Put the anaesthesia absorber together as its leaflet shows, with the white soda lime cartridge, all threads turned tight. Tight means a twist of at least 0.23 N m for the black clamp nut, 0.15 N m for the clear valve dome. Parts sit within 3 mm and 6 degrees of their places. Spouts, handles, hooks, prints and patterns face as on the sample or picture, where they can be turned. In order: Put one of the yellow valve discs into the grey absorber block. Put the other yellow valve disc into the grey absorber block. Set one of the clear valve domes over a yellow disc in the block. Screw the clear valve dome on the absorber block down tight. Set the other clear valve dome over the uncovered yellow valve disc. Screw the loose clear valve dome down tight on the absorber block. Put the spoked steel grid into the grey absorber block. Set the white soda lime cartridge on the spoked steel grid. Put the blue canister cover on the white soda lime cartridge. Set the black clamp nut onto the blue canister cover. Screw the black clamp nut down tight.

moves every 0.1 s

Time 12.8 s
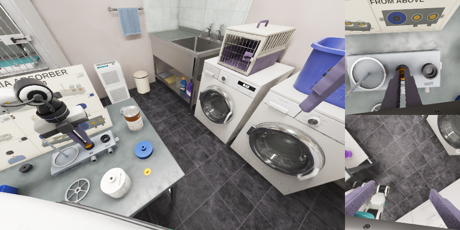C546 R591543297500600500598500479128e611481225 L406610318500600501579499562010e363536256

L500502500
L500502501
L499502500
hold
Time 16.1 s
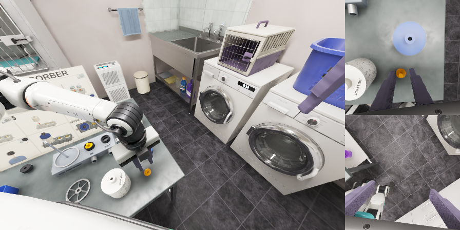C546 R591544297500600500598500479128e611481225 L473614296499600501579500562033e399533306

L503504489
L501502495
hold
L500500499
hold
L500500500
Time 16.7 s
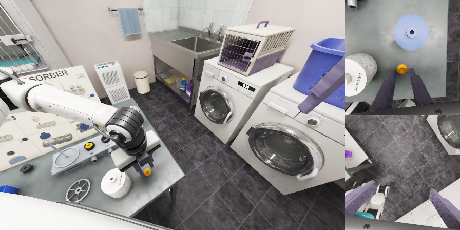C546 R591544297500600500598500479128e611481225 L473615294500600500579500562033e401534307

L500502500
L500509500
L499516500
L499518500
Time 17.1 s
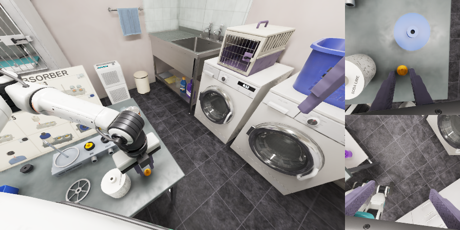C546 R591544297500600500598500479128e611481225 L473619294500600500579500562033e401536307

L500515500
L500509500
hold
L500500500500499500500
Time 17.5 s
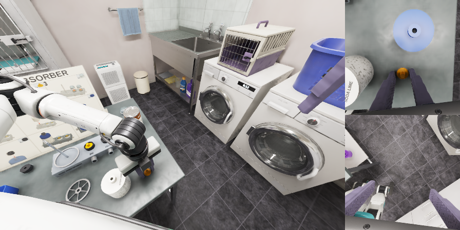C546 R591544297500600500598500479128e611481225 L473623293500600500579500562033e401539307

L500499500500499500475
hold
hold
hold
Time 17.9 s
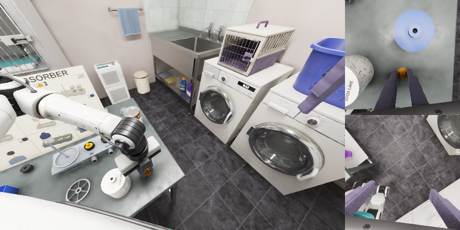C546 R591544297500600500598500479128e611481225 L473623293500600500578500562012e401539307

hold
hold
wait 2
L500488500
L497476502
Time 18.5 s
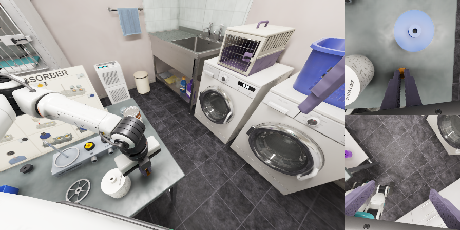C546 R591544297500600500598500479128e611481225 L473621293500600500578500562010e401538307

L483472511
L468473521
L458478526
L454483529
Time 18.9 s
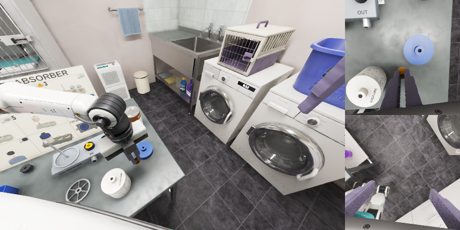C546 R591544297500600500598500479128e612481225 L461609301501600500578499562010e386532296

L453487530
L453489530
L453491530
L453493530
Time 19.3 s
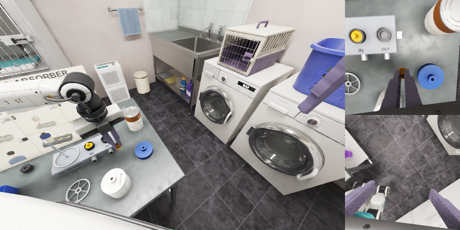C546 R591544297500600500598500479128e611481225 L442605313501600500578499563010e373533280

L453496529
L457501527
L471507519
L486511510
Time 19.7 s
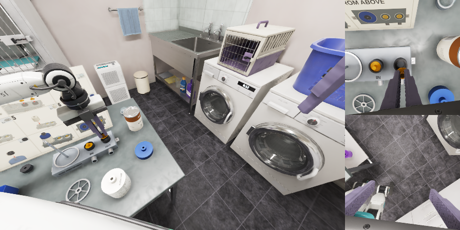C546 R591544297500600500598500479128e612481225 L422604326501600500578500562010e369534273

L494509504
L497506501
hold
hold
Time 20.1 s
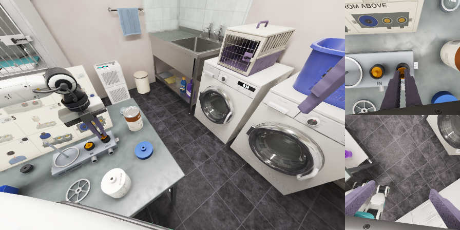C546 R591544297500600500598500479128e611481225 L420607327500600500578500562010e368535272

hold
L501505501
L501511501e501498502
L500511500
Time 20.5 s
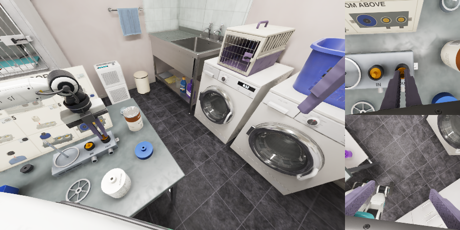C546 R591545297500600500598500479128e612481225 L420610327500600500578500562010e369535273

L500508500
hold
hold
hold
L500501500
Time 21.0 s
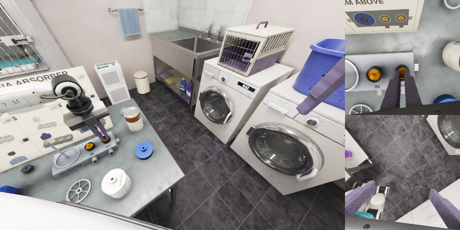C546 R591545297500600500598500479128e612481225 L420613327500600500578500562010e369535273

L500502500500501500517
hold
L500501500500500500500
hold
hold
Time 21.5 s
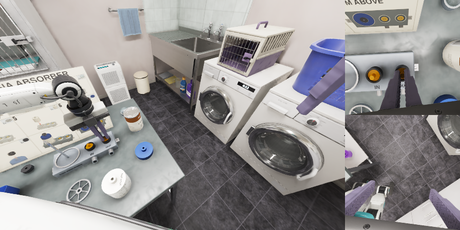C546 R591545297500600500598500479128e612481225 L420613327500600500579500562010e369535273

hold
hold
hold
hold
hold
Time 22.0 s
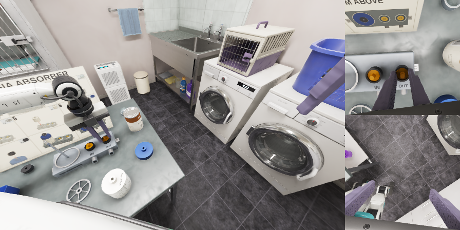C546 R591545297500600500598500479128e612481225 L420613327500600500579500562027e369535273

L500489501500498500540
L501479505500495500540
L502478521500485500525
L503483538500473500500e516491526
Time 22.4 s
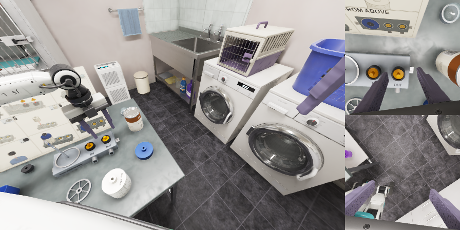C546 R591545298500600500598500479128e612481225 L421606331500600500571500571067e370534276

L504488547500465500500
L503491548500461500500
L503496546500459500500
L504499545500459500500
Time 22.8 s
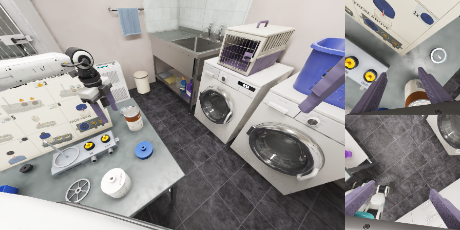C546 R591544297500600500598500479128e611481225 L423601354500600499512501599073e380530290

L504502546501460501500
L504505546501460501500
L504509546501462500500
L503514543501467500500
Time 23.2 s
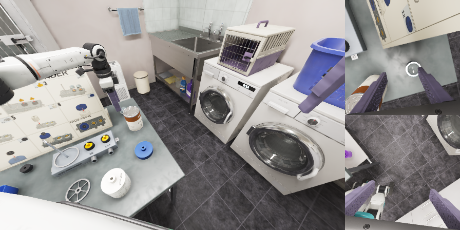C546 R591544297500600500598500479128e611481225 L424603375501600499454501589073e395530304

L502516529501477501500
L501515514501487501500
L499511506502494501500
L499506504502497500500
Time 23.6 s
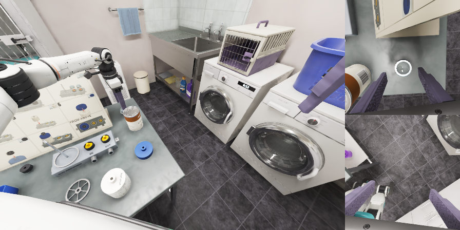C546 R591544297500600500598500479128e611481225 L425609381500600500438500579073e404534309

hold
L500501500500500500500
hold
hold
L500510500
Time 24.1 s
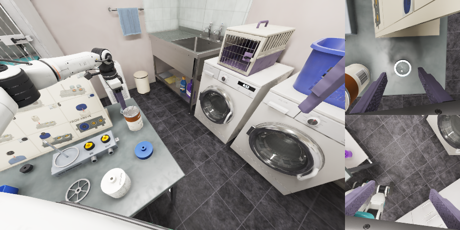C546 R591544297500600500598500479128e611481225 L425609381500600500438500578073e404534309

L500519500
L500524500
L500526500
L500523500
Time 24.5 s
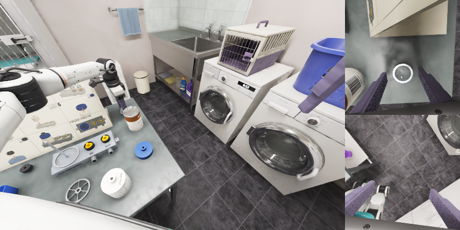C546 R591544297500600500598500479128e611481225 L425620381500600500438500578073e405539310

L500517501
L499508500
L500502500
hold
L500500500500500500468
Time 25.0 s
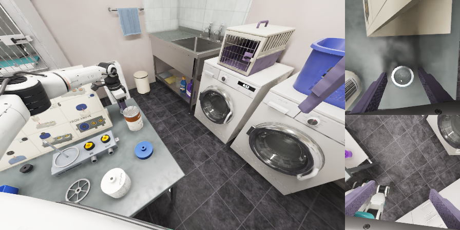C546 R591544297500600500598500479128e611481225 L425624381500600500438500578073e406541310

L500500500
hold
hold
hold
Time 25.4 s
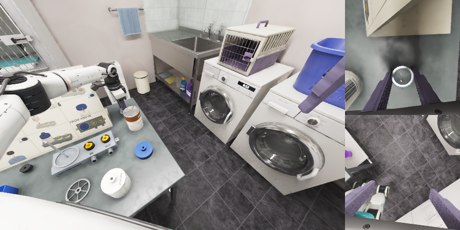C546 R591544297500600500598500479128e611481225 L425624381500600500438500578047e406541310

hold
hold
L500500500500500500493
L500500500500500500504
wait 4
L500487500500499500500
L500472499500495500500
Re501500500 L500458496500481500500e491476496
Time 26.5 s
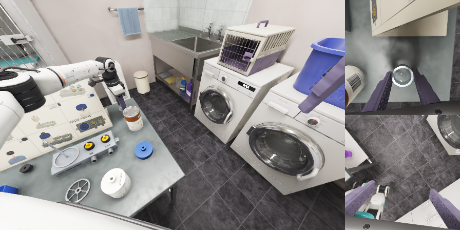C546 R591544297500600500598500479128e611481225 L425615381500600500432500573047e405538309

L500451492500466500500
L499452486500458500500
L498459480499456500500
L497466474499454499500
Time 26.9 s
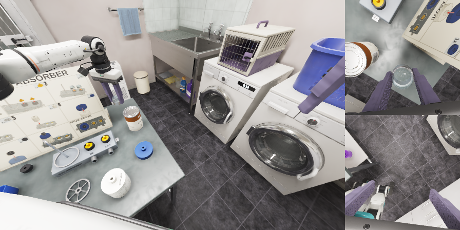C546 R591544297500600500598500479128e612481225 L424596374500600501402500518047e397528305

L498472470499454499500
L498479467499454500500
L497484465499454500500
L497490464499454500500e477496477
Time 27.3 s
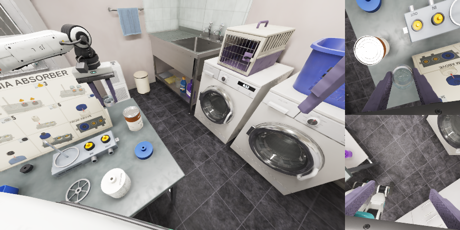C546 R591544297500600500598500479128e612481225 L423587359500600501413500450047e386524295

L497495462499454499500e478497476
L497501461499454499500
L497506461499453500500
L497513461499453500500
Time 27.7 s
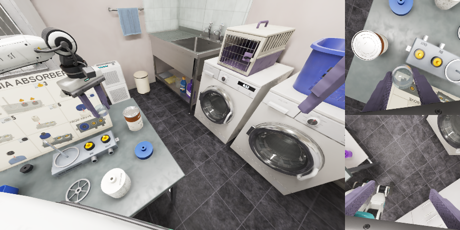C546 R591544297500600500598500479128e612481225 L422588342500600501467501406047e376525284

L498520462499454500500
L498530466499455499500
L498537473499459499500
L498533484499472500500
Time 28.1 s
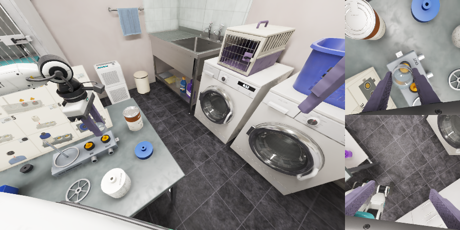C546 R591544297500600500598500479128e612481225 L421601328500600500530500405047e369531274

L500523494500485500500
L501514499500493500500
L500507499500497500500
L500503500
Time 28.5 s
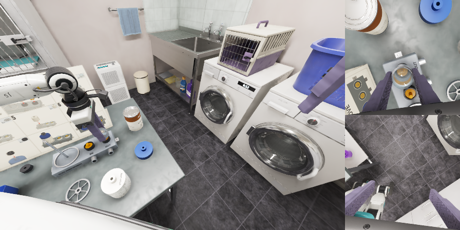C546 R591544297500600500598500479128e612481225 L421607327500600500539500408047e369532273

hold
hold
L500499500
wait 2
L499507500
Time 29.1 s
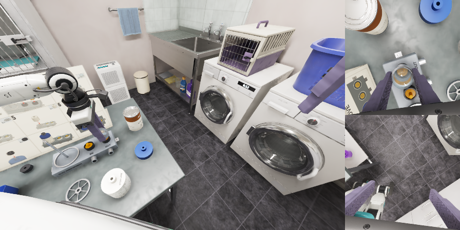C546 R591544297500600500598500479128e612481225 L421607327500600500539500408047e369532273

L499513500
L500513500
L500509500
L500505500
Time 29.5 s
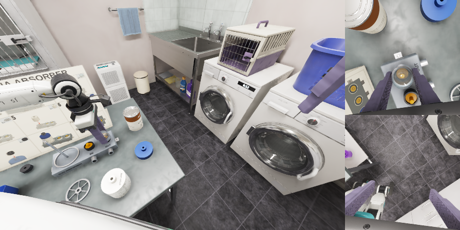C546 R591544297500600500598500479128e612481225 L420612327500600500539500408047e369533273

hold
hold
hold
L500504500
L500508500500503500500
